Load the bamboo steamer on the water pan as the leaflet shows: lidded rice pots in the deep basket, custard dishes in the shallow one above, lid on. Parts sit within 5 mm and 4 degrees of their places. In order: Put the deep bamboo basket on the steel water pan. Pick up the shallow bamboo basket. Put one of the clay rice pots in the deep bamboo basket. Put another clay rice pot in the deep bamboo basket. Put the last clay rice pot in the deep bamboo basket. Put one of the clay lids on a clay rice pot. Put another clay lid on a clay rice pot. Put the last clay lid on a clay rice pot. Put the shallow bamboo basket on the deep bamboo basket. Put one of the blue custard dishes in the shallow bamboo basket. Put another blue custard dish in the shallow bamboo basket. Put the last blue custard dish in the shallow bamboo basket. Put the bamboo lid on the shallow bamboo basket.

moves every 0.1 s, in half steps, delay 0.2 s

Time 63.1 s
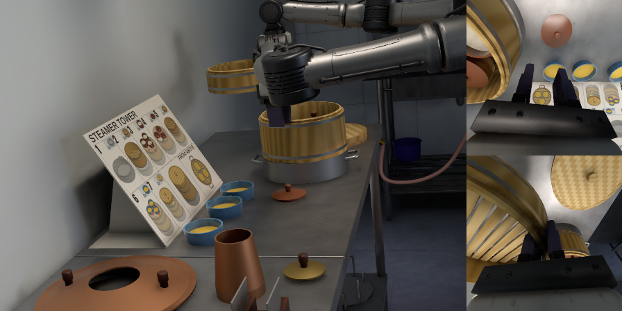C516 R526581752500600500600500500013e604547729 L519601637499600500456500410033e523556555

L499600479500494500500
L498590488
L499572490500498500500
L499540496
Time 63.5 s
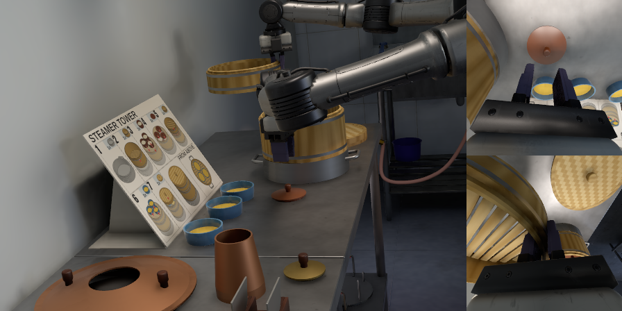C516 R526581752500600500600500500013e604547729 L519622631499600500459500409033e525567550

L497514499
hold
hold
L500526500
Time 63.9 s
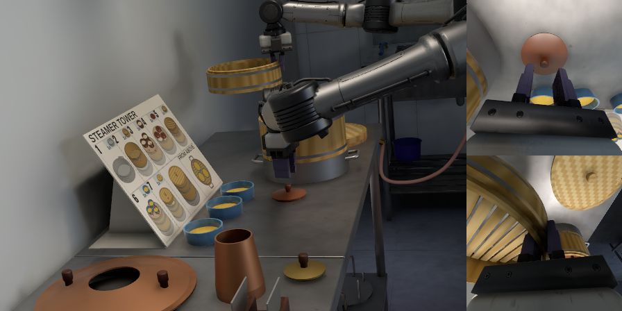C516 R526581752500600500600500500013e604547729 L518627631499600500460500408033e526570550

L502552499e506520506
L503554501
L501534502
hold
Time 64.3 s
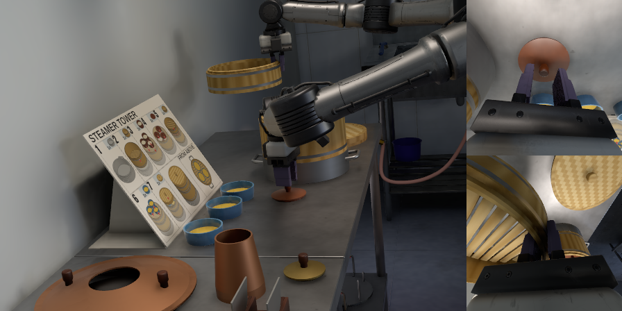C516 R526581752500600500600500500013e604547729 L519635631500600500460500408033e527573551

L500504500
hold
L500500500500500500467
hold
L498500501
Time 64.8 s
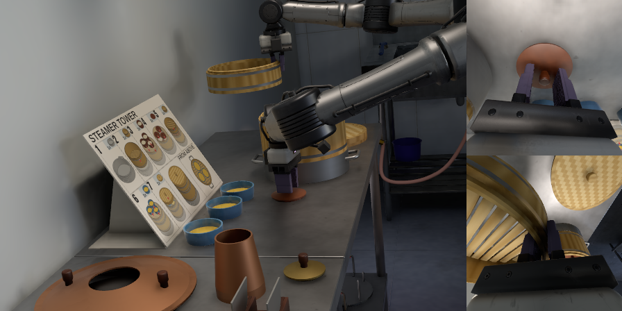C516 R526581752500600500600500500013e604547729 L519637631499600500460500409033e527574551

hold
hold
hold
hold
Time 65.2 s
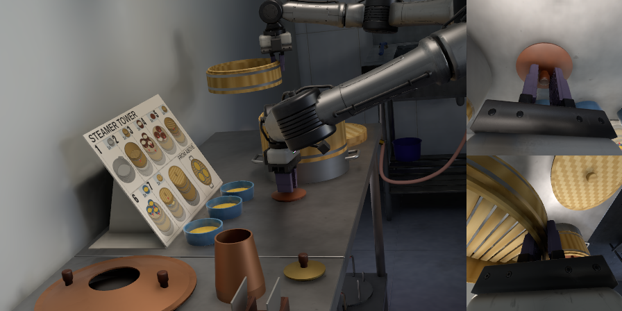C516 R526581752500600500600500500013e604547729 L519637631499600500460500409016e527574551

hold
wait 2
L501476502
L501448502
L499420504
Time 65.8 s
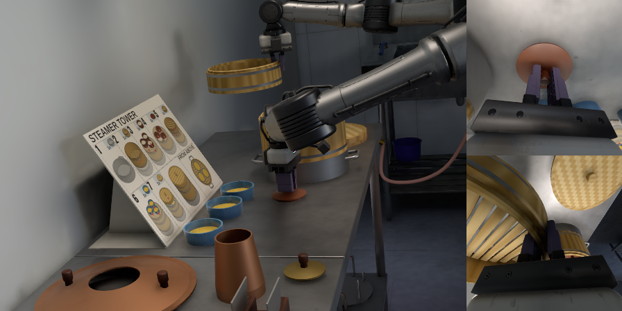C516 R526581752500600500600500500013e604547729 L519635631500600500460500409015e527574551

L500402506
L505392509e486442502
L506392511e487440506
L507392515e490442516
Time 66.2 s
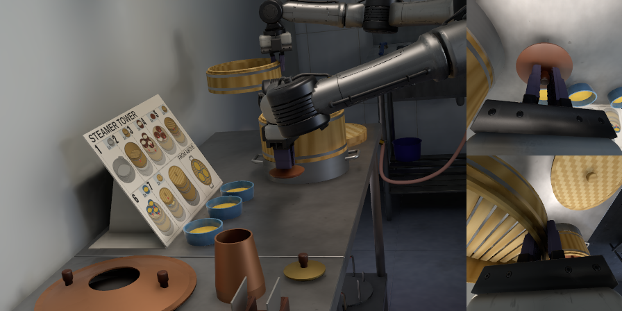C516 R526581752500600500600500500013e604547729 L520616632499600500460500409015e524565550

L511396520e494448521
L516400530e498450532
L523414545e502454546
L535442566
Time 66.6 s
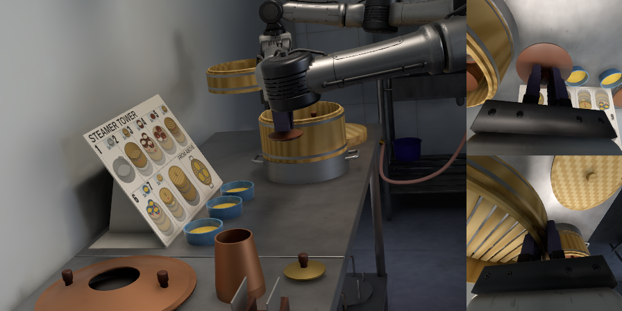C516 R526581752500600500600500500013e604547729 L522594636499600500460500409015e523553554

L545470586
L552490594
L552498592
L546500582
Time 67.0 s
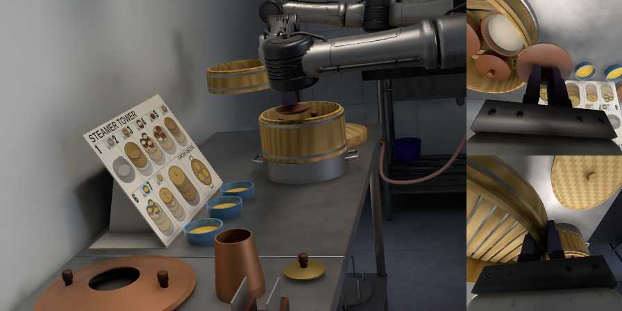C516 R526581752500600500600500500013e604547729 L531586652500600500460500408015e526548571

L535500566
L519500538
L507500515
hold
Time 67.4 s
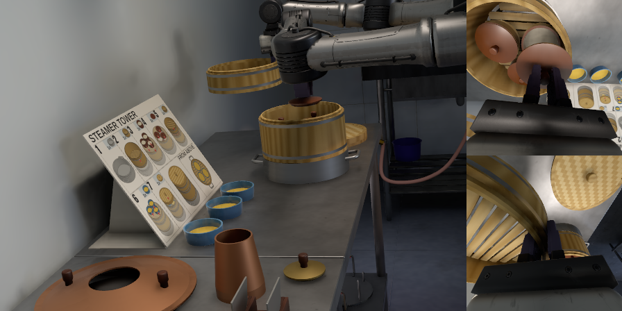C516 R526581752500600500600500500013e604547729 L538586666499600500460500409015e532548585

hold
L497538499e499514496
L497574499e500534494
L497584499e503544495
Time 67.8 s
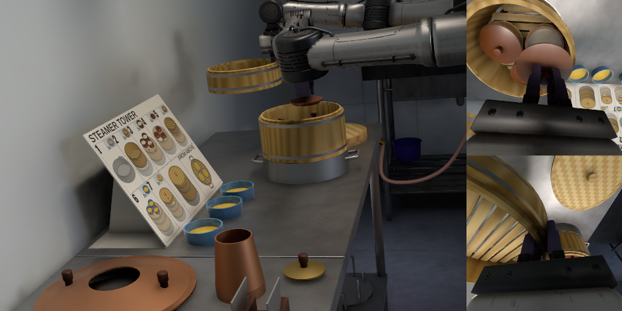C516 R526581752500600500600500500013e604547729 L538589666499600500460500408015e532549585

L500572500e504538499
L498552501
L498534501500500500515
L498516501
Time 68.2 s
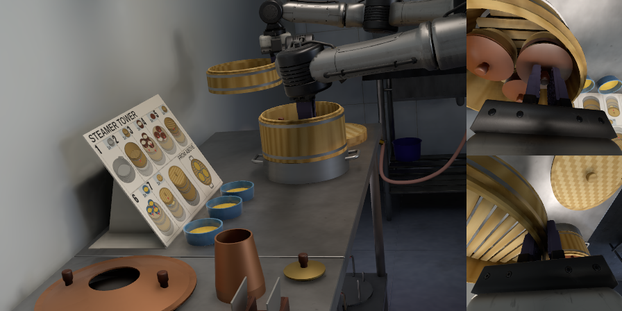C516 R526581752500600500600500500013e604547729 L538604666499600500460500409015e532557585

L500506500
hold
hold
hold
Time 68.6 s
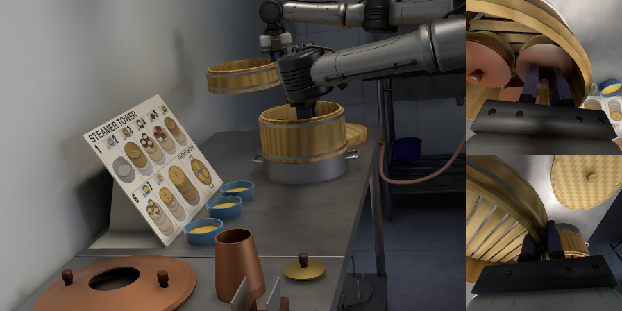C516 R526581752500600500600500500013e604547729 L538607666500600500460500409030e533559585

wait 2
R509496482501496502500 L498464501500500500540
R521494461501490502500 L497430497500500500540
R536492442501480502500 L486418484500496500540
R546492430499472503500 L471430463500492500540
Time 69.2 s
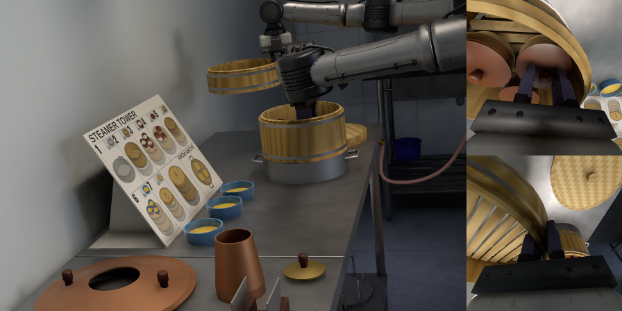C516 R528581749500600500600500502013e607548731 L538602666499600500460500408030e532555584

R550494420499466503500 L451454440500488500540
R549496419498466501500 L438482421500484500540e469486424
R546498417498466501500 L429500414500482500540
R543498419498466501500 L429504412500484500533
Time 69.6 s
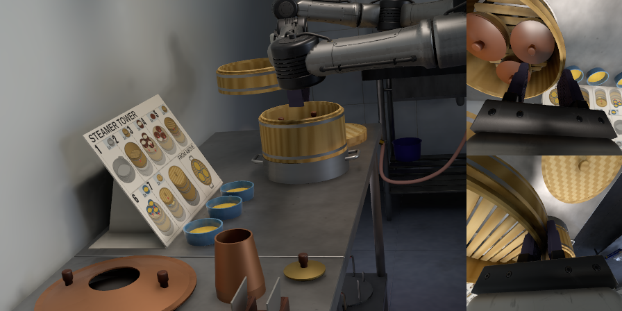C516 R537580735499600501597500523013e618551737 L530589657499600500466500406057e527550573

R543498419498464501500 L429508414499484498500
R540498417498464501500e515500506 L432516415499484498500
R538498416501466502500e509500503 L433528417498484501500
R536500417501468502500e503498501 L433540419498484501500
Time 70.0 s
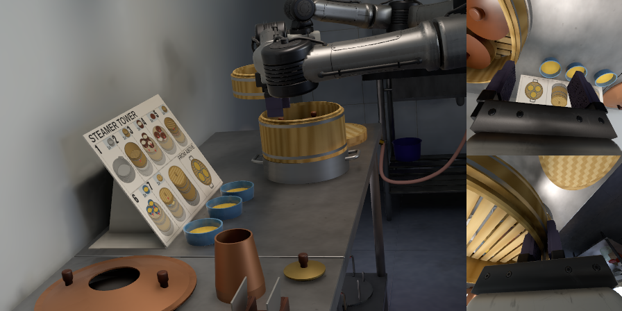C516 R547580718500600501588500547013e624552739 L516591638500600500478500402093e523551555

R534500424498474501500 L436548420500482500500
R527500436498482501500 L436550422500482500500e501518434
R515498461498490501500 L437548424500484500500
L437550424501484502500
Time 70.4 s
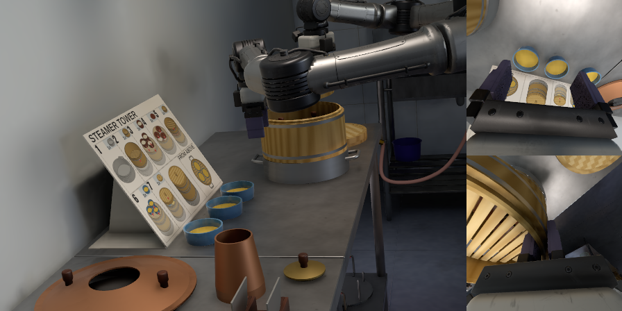C516 R554580701500600501577500564013e624552739 L502599621500600500490500400094e522556540

L437552424500484500500
L439550423500484500500
L436552422500484500500
R498498501496500501500 L436550422501484502500e508514466
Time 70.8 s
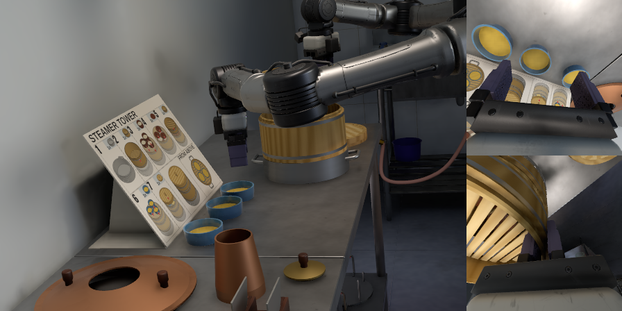C516 R555580698500600501575499566013e623553739 L489610605500600500502500400094e524560530

L437550424499484503500e506510475
L438548426498484501500
L446546433500488500500
L456536445
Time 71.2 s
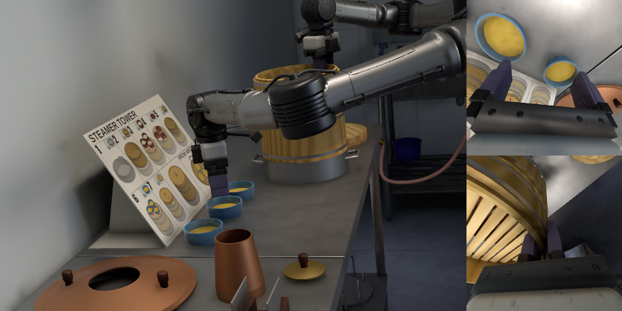C516 R555580698500600500575500566013e623552739 L476621588500600500514500401094e525563524

L474520466
hold
L499500503
R500498500
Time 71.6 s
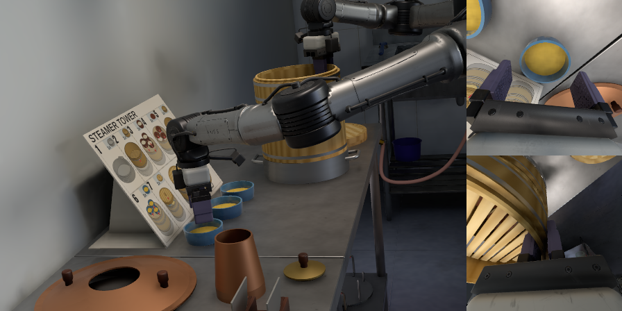C516 R555580698500600500575500566013e623552739 L468627578500600500517500402094e526566523

hold
hold
hold
R499498498
L500500500500498500500
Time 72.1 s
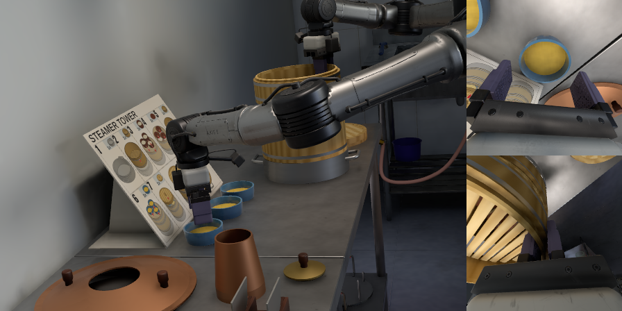C516 R555580698500600500575500566013e623553739 L468627579500600500517500402094e526566523

hold
hold
hold
R500522500 L500532500
R500542500 L500560500
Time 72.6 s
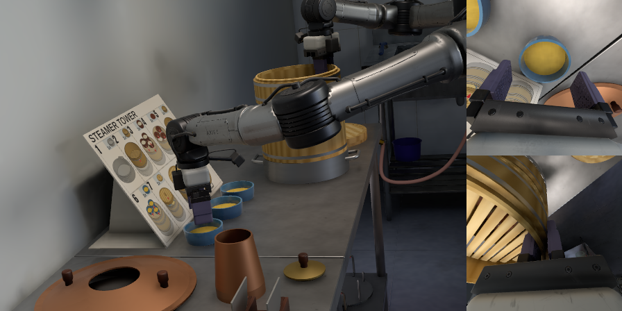C516 R555580698500600500575500566013e623553739 L468627579500600500518500402094e526566523

R502550499 L502562499
R500540500 L500540500500500500480
R497530499 L498518501
R497520499501500502519 L498504501
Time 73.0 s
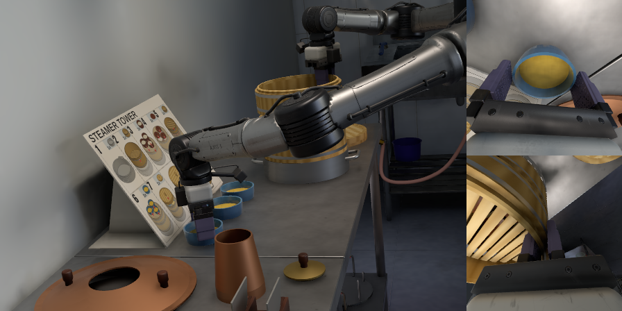C516 R556590698500600500575500566013e625557739 L468638578500600500518500402094e527571526

R500510500
hold
R500500500500500500500
hold
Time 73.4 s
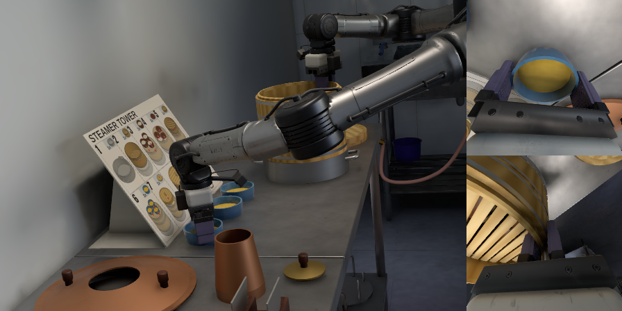C516 R555592698500600500575500566014e625558739 L468639579500600500518500402087e527571526

hold
hold
hold
R501466502 L503474503
R499434504500502500512 L508448512
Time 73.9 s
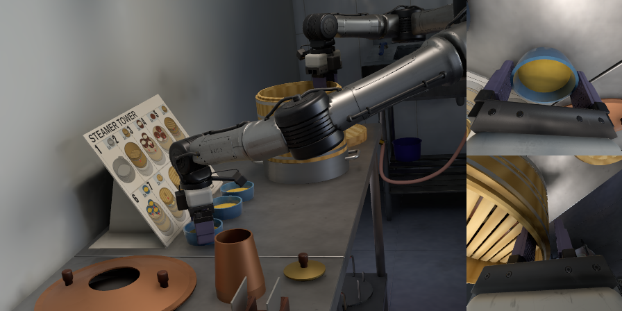C516 R555592698500600500575500566032e625558739 L468639579500600500518500402087e527571526

R500422513500508500500 L519422532500494500500e491460490
R500434525500518500500e506462506 L532416551500490500500e489458499
R505456540500528500500e520462510 L545418565500488500500
R509480552500534500500e532472513 L552426573502488499500
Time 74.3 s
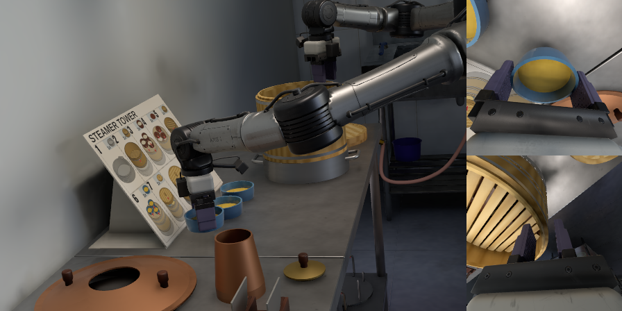C516 R555580699500600500578500563032e625551740 L471627583499600500521500402087e526565524

R509498560500536500500 L555430577500488500500
R506506563500538500500 L553432577499486498500
R506518563500538500500 L552430575499486498500
R507530559500538500500 L553430577500488500500
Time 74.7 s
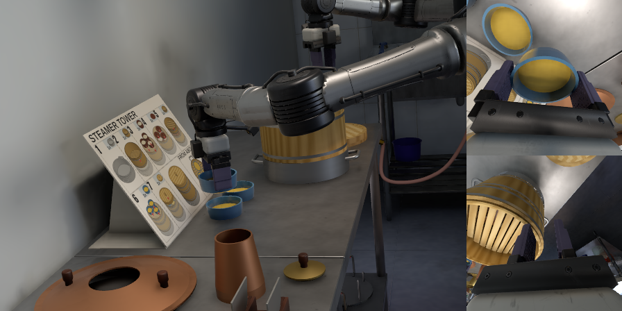C516 R557576711500600500591500542037e631548742 L482612598499600500529500404087e524559529

R507542553500538500500 L552432575500488500500
R506550551500538500500 L552432575502488499500e492466553
R505554547500536500500 L552430575502486499500
R504556545500536500500 L552430575500486500500
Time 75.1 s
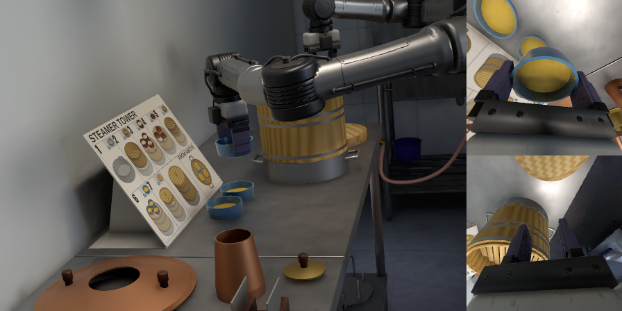C516 R558583723500600500599500515044e637551743 L493597614499600500539500408087e522553539

R504556545500538500500 L552432575500488500500
R504558545500538500500 L553434577500488500500
R504558545501538502500 L555438579500488500500
R504558545503538501500 L557446582500486500500
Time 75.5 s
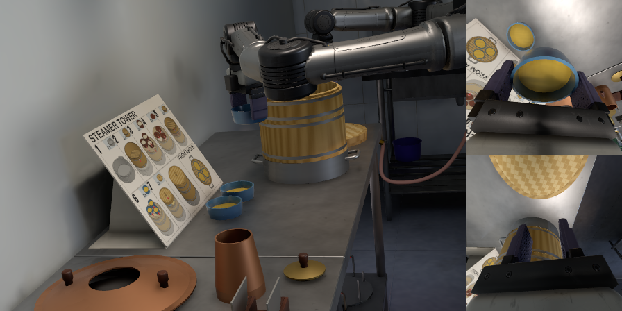C516 R559595732500600499599500488044e640555744 L504583630499600500547500412087e522547553

R506556544502538499500 L561464587500486500500e519476582
R506558544500538500500 L564482592500488500500e524478585
R504558545500536500500 L564494592500488500500
R504556545500536500500 L565498594502488499500
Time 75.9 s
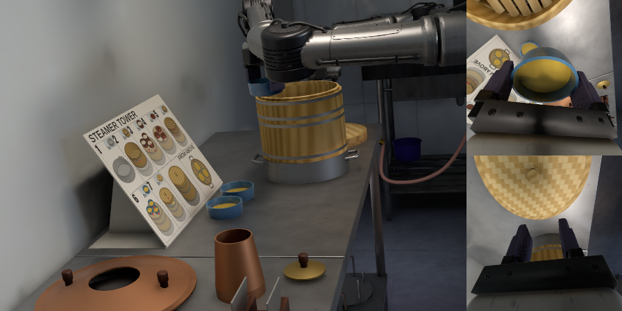C516 R560608742500600500592500461044e642559743 L516573648499600500556500417087e526541571

R504556543501530502500 L567502594502486499500
R505550540501520502500 L566498592500486500500
R504532526502510499500 L567498594500488500500
R501510508502504499500 L564498592501490502500
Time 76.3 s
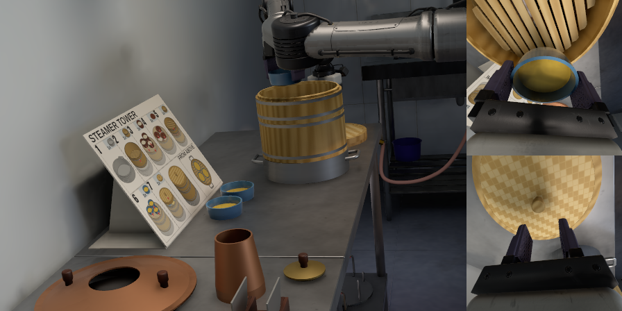C516 R561619751500600500580500440044e642563742 L530573668500600500564500423087e534541590

L557500582503492501500e561486581
L545500567
L525498538500498500500
L509498514
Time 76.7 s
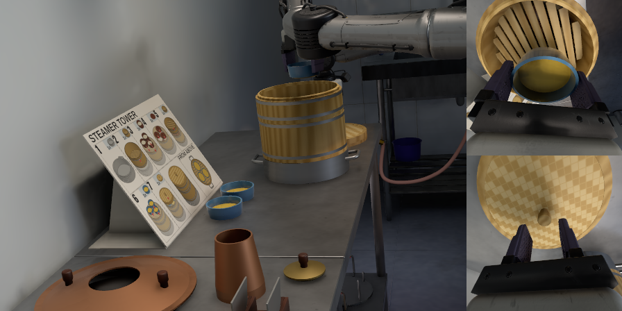C516 R561622753500600500578500438044e641563742 L543573686500600500569500428087e547538607

hold
hold
hold
R501500502
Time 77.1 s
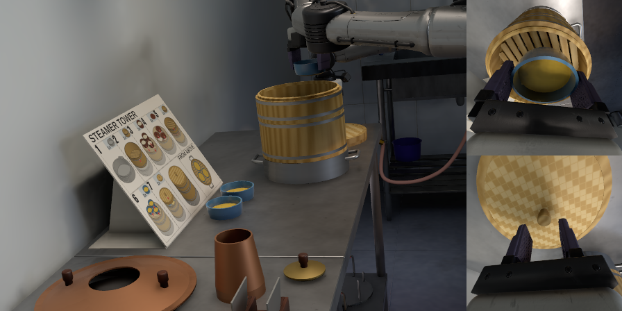C516 R561622753500600500578500438044e641563742 L545573689500600499569500428087e549538609

R501500502
R501500504
hold
hold
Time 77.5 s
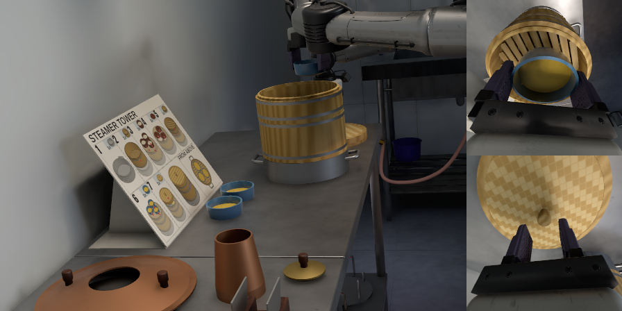C516 R561622753500600500578500438044e641563742 L545573689500600500569500428087e549538609

hold
L500536500
L500574500
L500586500
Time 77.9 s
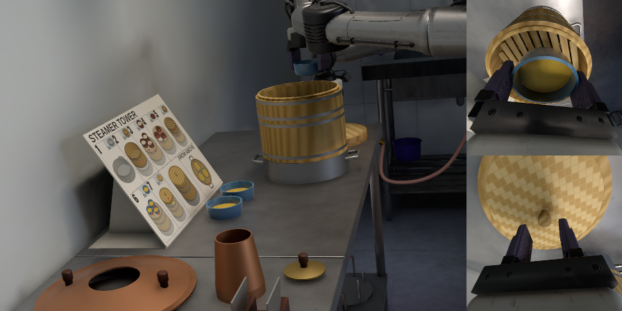C516 R562622754500600500578500438044e641563742 L545573689500600500569500428087e549540609

L500572500
L498552501
L498536501500500500510
L500516500
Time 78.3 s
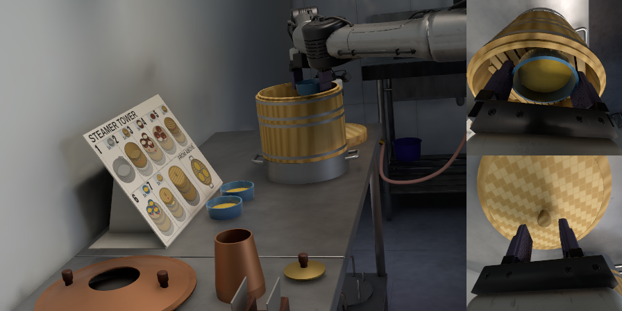C516 R562622754500600500578500438044e641563742 L545590689500600499569500428087e548549608

hold
hold
hold
hold
